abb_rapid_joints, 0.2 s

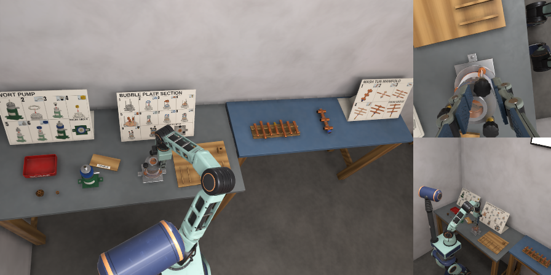R joints 49 30 63 112 149 -58 115, 462 7 191, 0 0 -100, -100 -5 0, 34. Torso joints 352. Base. Camera -142 161 1598, 44 -25 -86, -20 -96 18
MoveAbsJ [49.2,29.6,62.9,111.7,148.9,-58.0,115.0], vmax, fine, tool0;
g_MoveTo 33.8;
Set_torso [352.2];
Set_base [0.0,0.0,0.0];

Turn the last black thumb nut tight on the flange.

MoveAbsJ [53.2,28.6,67.9,110.3,150.0,-61.8,114.2], vmax, fine, tool0;
g_MoveTo 73.5;
Set_base [0.0,0.1,0.0];
